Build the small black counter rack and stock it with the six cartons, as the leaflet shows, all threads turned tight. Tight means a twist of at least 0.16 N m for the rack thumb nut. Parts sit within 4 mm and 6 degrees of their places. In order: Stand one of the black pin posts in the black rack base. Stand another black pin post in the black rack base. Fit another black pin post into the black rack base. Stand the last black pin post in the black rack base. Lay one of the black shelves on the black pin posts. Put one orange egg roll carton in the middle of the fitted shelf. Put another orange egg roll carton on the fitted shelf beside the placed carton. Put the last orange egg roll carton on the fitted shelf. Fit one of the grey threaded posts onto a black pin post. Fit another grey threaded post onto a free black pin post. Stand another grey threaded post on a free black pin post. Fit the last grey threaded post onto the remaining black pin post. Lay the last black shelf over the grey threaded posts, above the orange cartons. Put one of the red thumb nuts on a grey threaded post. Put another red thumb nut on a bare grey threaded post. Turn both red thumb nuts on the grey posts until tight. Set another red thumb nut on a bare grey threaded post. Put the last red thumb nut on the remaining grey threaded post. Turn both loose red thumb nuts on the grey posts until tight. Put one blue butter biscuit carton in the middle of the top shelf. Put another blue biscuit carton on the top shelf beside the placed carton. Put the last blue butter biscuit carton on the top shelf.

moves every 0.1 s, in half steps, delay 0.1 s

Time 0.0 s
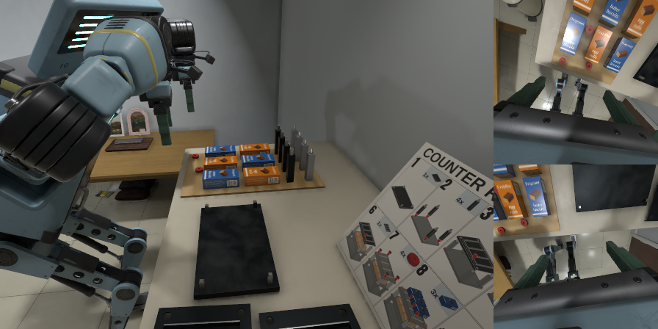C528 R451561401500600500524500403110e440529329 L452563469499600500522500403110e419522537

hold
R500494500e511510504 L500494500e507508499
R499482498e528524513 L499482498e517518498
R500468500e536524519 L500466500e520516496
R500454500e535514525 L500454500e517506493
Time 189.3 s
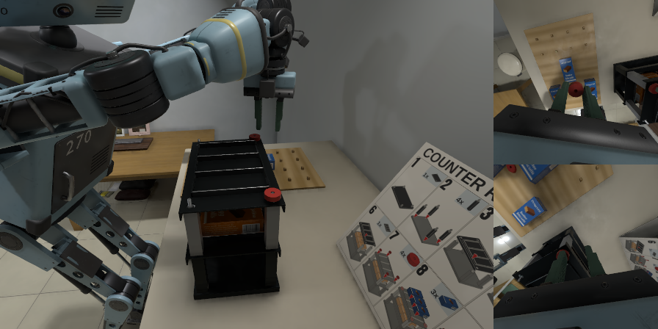C528 R509559415498600500599502485035e454521364 L512549465499600500471499404027e457515516

B463529557
B463529557
B465528554
B470524547
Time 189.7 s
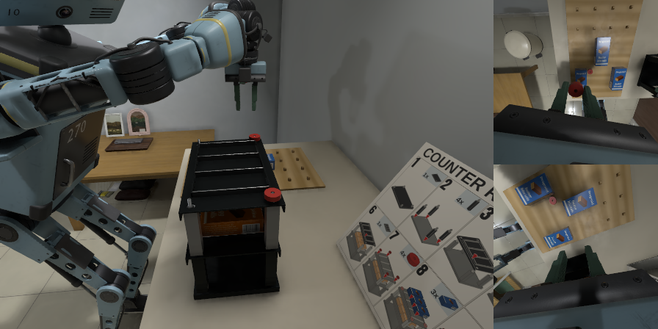C528 R494558450499600499600501500035e448521395 L490549500499600499486499401027e425515545

B476519538
B484513525
B493506512
hold
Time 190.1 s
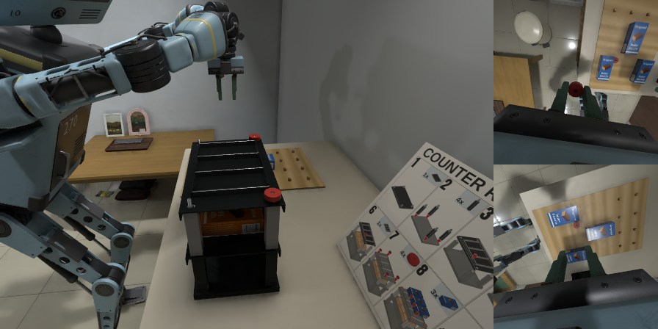C528 R482558472499600499599501510035e443521409 L472548522500600499496499400027e407515556

L507502496501500502500
hold
L497498503
hold
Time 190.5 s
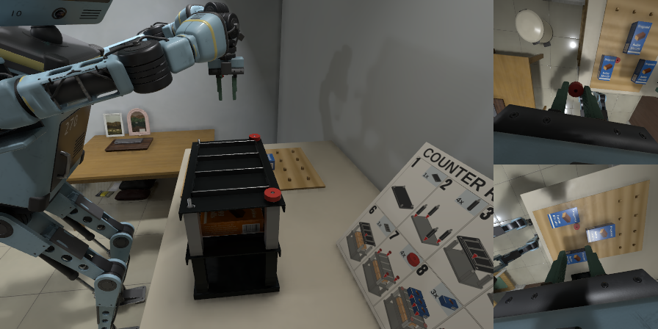C528 R483559471499600499599501510035e443521408 L474549521499600499496499400027e408515555

hold
hold
R502530499500500500507
R502562499
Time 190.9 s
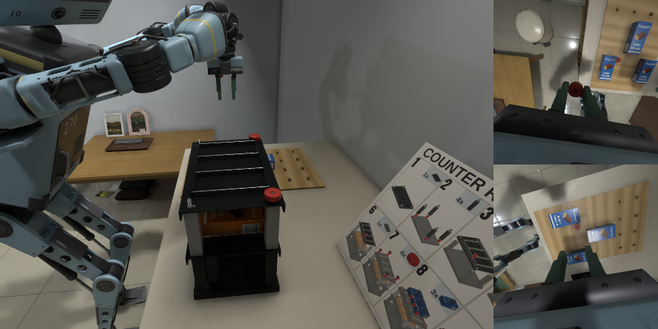C528 R483559472499600499599501510035e443522408 L473548521499600499496499400027e408515556

R503588500
R504598499
R503604497e507550486
R503600497
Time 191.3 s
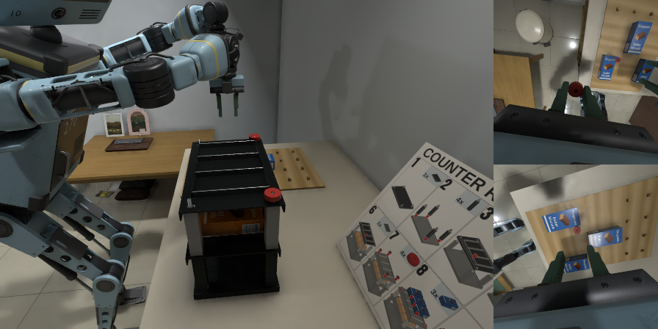C528 R483579471499600499599501510042e445534405 L473549521499600499496499400027e408515556

R503600497
R504598499499500498500
R504584499
R502564499
